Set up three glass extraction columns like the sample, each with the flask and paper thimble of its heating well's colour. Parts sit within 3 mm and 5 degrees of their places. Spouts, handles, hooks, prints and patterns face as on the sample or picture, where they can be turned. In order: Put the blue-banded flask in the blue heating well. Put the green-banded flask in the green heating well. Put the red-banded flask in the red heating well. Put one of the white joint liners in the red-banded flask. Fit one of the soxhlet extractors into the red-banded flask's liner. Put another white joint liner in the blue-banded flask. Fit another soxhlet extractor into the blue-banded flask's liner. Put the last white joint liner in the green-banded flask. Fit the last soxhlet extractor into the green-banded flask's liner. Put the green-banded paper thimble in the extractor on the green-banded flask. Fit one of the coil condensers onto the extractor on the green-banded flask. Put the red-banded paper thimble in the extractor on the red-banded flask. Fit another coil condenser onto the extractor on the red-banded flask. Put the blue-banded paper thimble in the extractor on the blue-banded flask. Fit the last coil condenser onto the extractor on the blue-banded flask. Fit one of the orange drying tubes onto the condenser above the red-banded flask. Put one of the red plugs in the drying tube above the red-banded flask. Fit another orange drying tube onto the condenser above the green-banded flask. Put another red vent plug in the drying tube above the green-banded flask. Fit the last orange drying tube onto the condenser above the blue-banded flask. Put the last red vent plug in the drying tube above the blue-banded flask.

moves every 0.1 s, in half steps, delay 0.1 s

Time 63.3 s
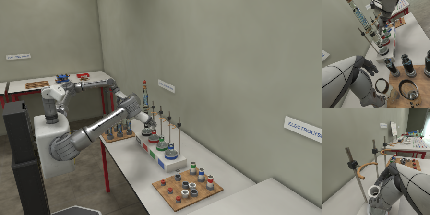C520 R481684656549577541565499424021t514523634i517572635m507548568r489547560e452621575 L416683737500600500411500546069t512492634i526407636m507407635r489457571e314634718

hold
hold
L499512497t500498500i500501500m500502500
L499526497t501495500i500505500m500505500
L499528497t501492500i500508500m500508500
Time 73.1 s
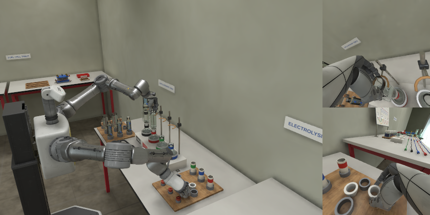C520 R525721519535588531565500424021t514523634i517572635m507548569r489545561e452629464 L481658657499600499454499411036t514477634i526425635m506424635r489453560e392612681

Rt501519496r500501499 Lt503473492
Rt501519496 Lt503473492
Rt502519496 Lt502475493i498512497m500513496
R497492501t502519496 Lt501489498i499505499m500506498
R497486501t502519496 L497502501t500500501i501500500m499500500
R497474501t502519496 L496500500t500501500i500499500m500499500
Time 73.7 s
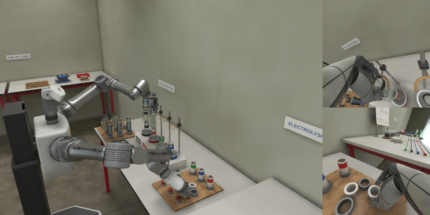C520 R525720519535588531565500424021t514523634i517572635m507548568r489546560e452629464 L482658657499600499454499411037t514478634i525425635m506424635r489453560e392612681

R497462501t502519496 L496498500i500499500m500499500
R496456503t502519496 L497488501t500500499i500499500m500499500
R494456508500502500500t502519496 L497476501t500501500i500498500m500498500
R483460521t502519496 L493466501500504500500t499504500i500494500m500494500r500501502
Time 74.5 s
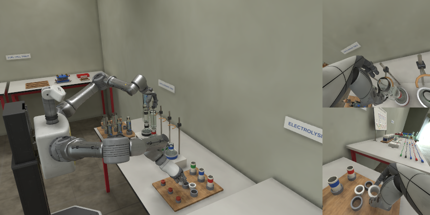C520 R520705529537588529562500421021t514523634i517572635m507548568r489546560e450623464 L478650657500600500444500417059t512488634i526412636m507412635r489456567e389608682

R465470572500506500500t502519496 L448484502500538500500r500500503
R472470573500506500500t502519496 L445488503498538499500r500500502
R475468575500506500500t502519496e532480571 L444490502497536501500
R478468574500506500500t502519496 L444492506499536502500
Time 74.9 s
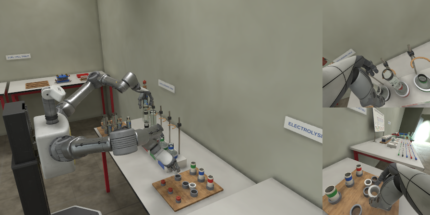C520 R512698546538588527557500418021t514523634i517572635m507548568r489546560e458619479 L466647657500600500422500438069t512492634i526407636m507407635r489457571e374608695

R481464573500506500500t502519496 L443494508499538502500
R481462573500506500500t502519496 L444500511497538501500e436510540
R481460573500506500500t502519496 L445502513498536499500
R483462572500506500500t502519496 L447504517500536500500
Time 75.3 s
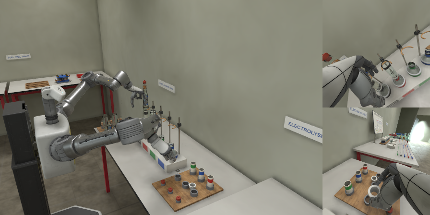C520 R508690562540588525553500415021t514523634i517572635m507548568r489546560e463615494 L454646659500600500407500462069t512492634i526407636m507407635r489457571e359610704

R489464574500506500500t502519496 L450506520499536502500
R492468576500506500500t502519496 L453510524497536501500
R497470576500506500500t502519496 L456514527498538499500
R503474577501506498500t502519496 L456516532500538500500
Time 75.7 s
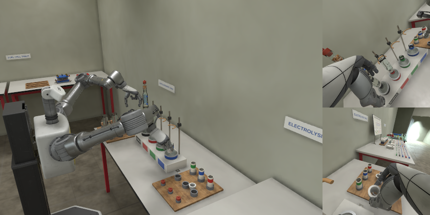C520 R507684576540589523549500413021t514523634i517572635m507548568r489546560e465613506 L445649663500600500401500486069t512492634i526407636m507407635r489457571e349614709

R505478578501506498500t502519496e504496584 L457518535499536502500
R507484572500506500500t502519496e500498582 L459520534499536502500
R510488567500504500500t502519496 L460522536500536500500
R508496553501504498500t502519496 L459522538498536499500
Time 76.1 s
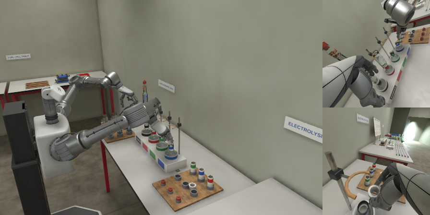C520 R509680593541589521545500411021t514523634i517572635m507548568r489546560e466612524 L436653671500600500401500514069t512492634i526407636m507407635r489457571e335619714

R506506538t502519496 L459522538498538499500
R504512520503502499500t502519496 L460522536500538500500
R502512505t502519496 L460522536502536501500
R499508497t502519496 L459520534502536501500
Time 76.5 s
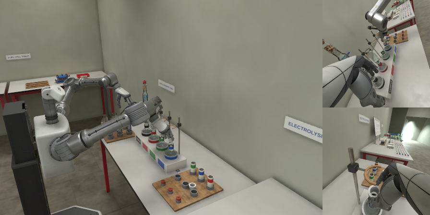C520 R510682601542588520543500410021t514523634i517572635m507548568r489546560e466614533 L428659680501600500409501542069t512492634i526407636m507407635r489457571e323624716

Rt502519496 L457520535499538502500e473506500
L455518534499538502500
L456516532502536501500
L456514532502536501500
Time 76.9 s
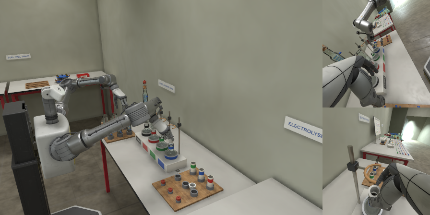C520 R510683601542588521543500410021t514523634i517572635m507548568r489546560e466614533 L417664689501600500426501568069t512492634i526407636m507407635r489457571e314626716

L454514531502538501500
L454514531501538503500
L454514531501538503500
L454516531501538503500
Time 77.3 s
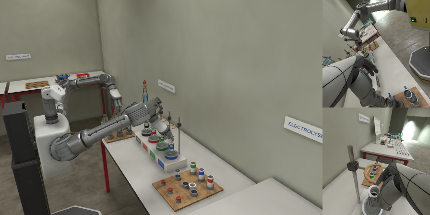C520 R510683601542588521543500410021t514523634i517572635m507548568r489546560e466614533 L408667695501600500445501584069t512492634i526407636m507407635r489457571e311627716

L453514533502538501500
L455514534502536501500
L455514534501536503500
L455516534501538503500
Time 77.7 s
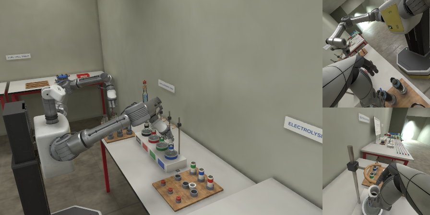C520 R510683601542588521543500410021t514523634i517572635m507548568r489546560e466614533 L397671704501600499474501597069t512492634i526407636m507407635r489457571e309629716

L457516535501538503500
L457516535501538503500
L458518533504538502500
L460520532504538502500e510504503
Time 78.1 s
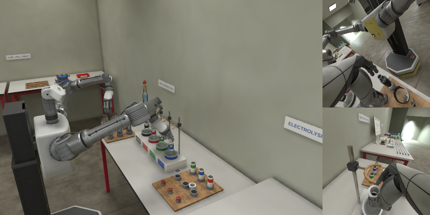C520 R510683601542588521543500410021t514523634i517572635m507548568r489546560e466614533 L389674711501600499499501600069t512492634i526407636m507407635r489457571e309631717

L463520531503536504500
L467520526503534504500
L474524521502532501500
L485522513502522501500
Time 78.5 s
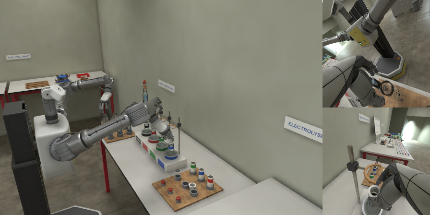C520 R510683601542588521543500410021t514523634i517572635m507548568r489546560e466614533 L382679717501600499525501597069t512492634i526407636m507407635r489457571e309632717

L494520504503512504500
L498512499
L499504497502502501500
hold
